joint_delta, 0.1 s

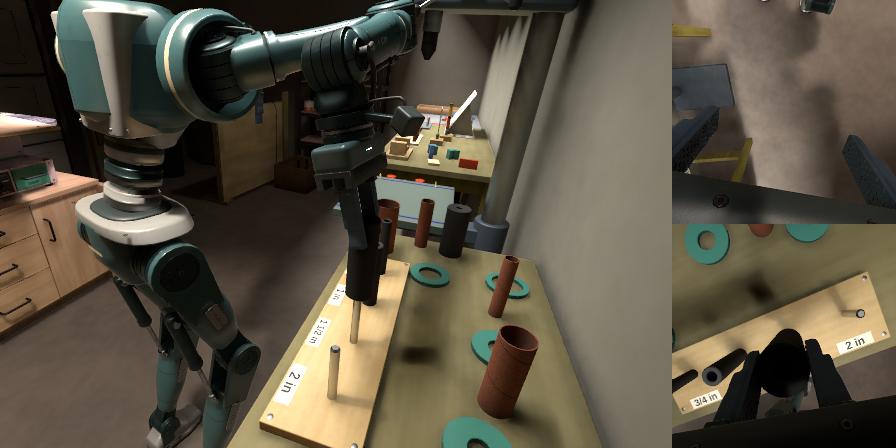R joints 110 38 80 129 96 78 -89, -6 -578 205, 4 -27 -96, -99 -15 0, 38. L joints 97 27 -83 120 -80 96 -86, 334 54 241, 0 0 -100, 0 100 0, 110. Torso joints 465. Base. Camera -367 -781 408, 74 52 -43, 59 -80 6

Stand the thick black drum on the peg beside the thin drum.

R499503512501510492496498 B500500500
